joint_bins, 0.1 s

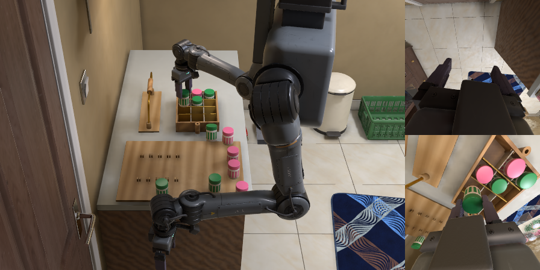R joints 16 9 31 77 -4 -95 3, 462 -510 994, 0 0 -100, -52 -85 0, 45. L joints -17 -5 17 113 7 -95 -24, 310 344 972, 0 0 -100, 0 -100 0, 94. Torso joints 670. Base. Camera -6 1328 2253, 16 -77 -62, -98 -21 1

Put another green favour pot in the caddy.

128 128 128 124 128 132 128 112 128 128 128 128 128 128 128 255 128 128 128 128
